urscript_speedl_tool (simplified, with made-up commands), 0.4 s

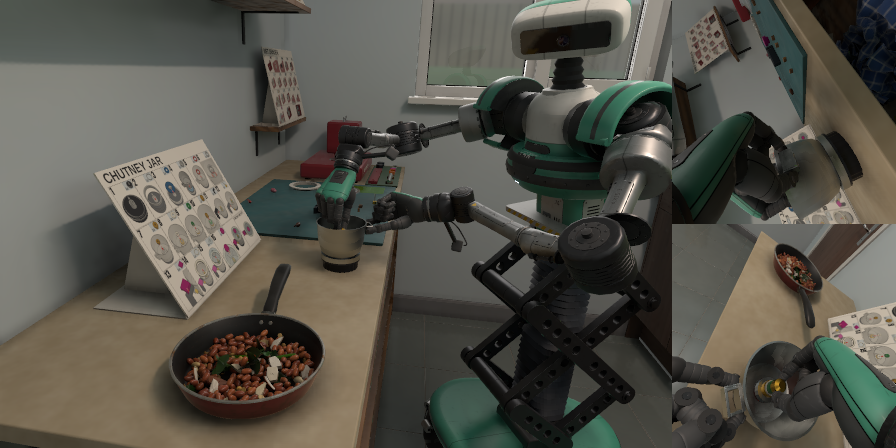R 21 351 1015, 2 100 5, -45 5 -89, 5, tips 14 34 124, 15 61 126, 7 45 63, -10 43 56, -22 42 51. L 87 350 1030, -92 31 -24, 25 -1 -97, 12, tips 15 -28 124, 15 -66 125, 6 -45 62, -10 -43 56, -22 -42 51. Base. Camera 1244, 1 32 95, 100 -3 0

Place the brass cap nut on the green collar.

right: speedl(in_tool([-0.001, -0.001, 0.003, 0.00, 0.08, 1.97]), a=5)
right: rq_move(255)
right: set_thumb([0.001, 0.003, -0.003])
right: set_index([0.002, -0.005, -0.003])
right: set_middle([0.000, 0.000, -0.004])
right: set_ring([0.000, 0.000, 0.000])
right: set_little([0.000, 0.000, 0.000])
left: speedl(in_tool([0.000, 0.000, 0.000, 0.00, 0.00, 0.00]), a=5)
left: rq_move(255)
left: set_thumb([0.000, 0.000, 0.000])
left: set_index([0.000, 0.000, 0.000])
left: set_middle([0.000, 0.000, 0.000])
left: set_ring([0.000, 0.000, 0.000])
left: set_little([0.000, 0.000, 0.000])
set_base([0.000, 0.000, 0.000])
